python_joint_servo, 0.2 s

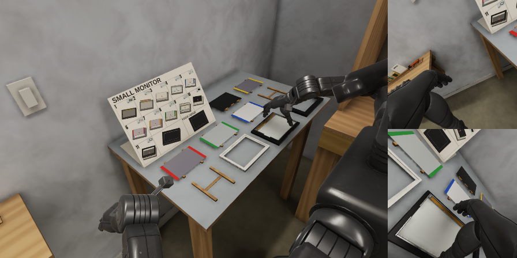R joints 92 77 -81 130 59 -80 49, 430 -331 58, -3 -19 -98, 100 3 -3, 96, tips 15 -14 122, 21 108 123, 4 108 124, -12 108 121, -28 106 101. L joints 9 95 7 119 -106 67 -136, 438 419 103, 0 0 -100, -99 -17 0, 96, tips 15 12 123, 21 -106 124, 4 -106 125, -13 -107 122, -28 -104 102. Torso joints 219. Base. Camera 47 508 706, 59 -52 -62, -70 -71 -7
right.servo_j([1.612, 1.351, -1.408, 2.270, 1.033, -1.395, 0.854])
right.gripper.move(0.096)
right.move_thumb(0.015, -0.014, 0.122)
right.move_index(0.021, 0.108, 0.123)
right.move_middle(0.004, 0.108, 0.124)
right.move_ring(-0.012, 0.108, 0.121)
right.move_little(-0.028, 0.106, 0.101)
left.servo_j([0.155, 1.662, 0.118, 2.084, -1.846, 1.171, -2.374])
left.gripper.move(0.096)
left.move_thumb(0.015, 0.012, 0.123)
left.move_index(0.021, -0.106, 0.124)
left.move_middle(0.004, -0.106, 0.125)
left.move_ring(-0.013, -0.107, 0.122)
left.move_little(-0.028, -0.104, 0.102)
torso.move(0.219)
base.move(0.000, 0.000, 0.000)

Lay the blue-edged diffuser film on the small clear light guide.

right.servo_j([1.617, 1.334, -1.400, 2.232, 1.046, -1.387, 0.833])
right.move_thumb(0.015, -0.013, 0.122)
right.move_index(0.021, 0.107, 0.123)
right.move_middle(0.004, 0.107, 0.124)
left.servo_j([0.153, 1.663, 0.119, 2.084, -1.845, 1.170, -2.373])
